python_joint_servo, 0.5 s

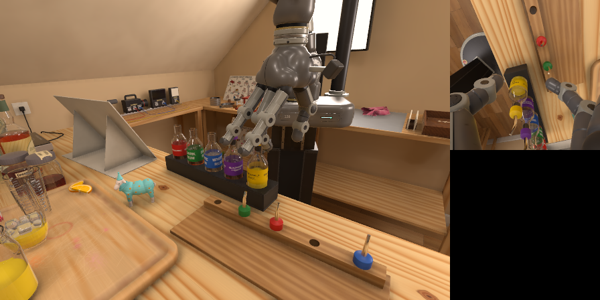R joints 44 11 42 120 -27 62 31, 485 -43 220, -1 -1 -100, 73 -69 0, 65, tips 0 -45 175, 30 123 159, 0 43 178, -30 124 158. Torso joints 878. Base. Camera 947 -42 373, -89 -25 -37, -26 97 -3
arm.servo_j([0.769, 0.200, 0.735, 2.090, -0.468, 1.075, 0.533])
arm.gripper.move(0.065)
arm.move_thumb(0.000, -0.045, 0.175)
arm.move_index(0.030, 0.123, 0.159)
arm.move_middle(0.000, 0.043, 0.178)
arm.move_ring(-0.030, 0.124, 0.158)
torso.move(0.878)
base.move(0.000, 0.000, 0.000)

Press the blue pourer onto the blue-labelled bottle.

arm.servo_j([0.504, 0.483, 0.722, 1.927, -0.690, 1.035, 0.615])
arm.move_index(0.030, 0.125, 0.157)
arm.move_ring(-0.030, 0.125, 0.157)
